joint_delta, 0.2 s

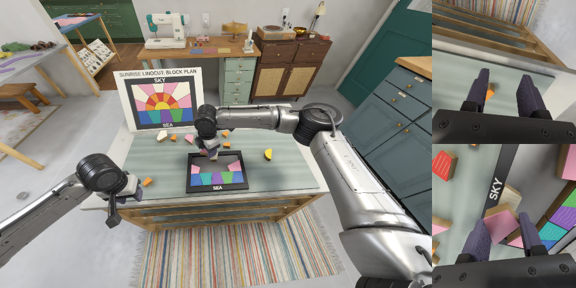R joints 90 38 -95 94 89 -85 -40, 563 -189 826, 0 0 -100, -99 -10 0, 43. L joints 83 34 -86 102 84 -91 47, 520 132 820, 0 0 -100, 35 94 0, 42. Torso joints 253. Base. Head -29 51. Camera 227 -37 1317, 55 -31 -77, -49 -87 0

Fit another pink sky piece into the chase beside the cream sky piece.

R493475503491495502611494 B500500500
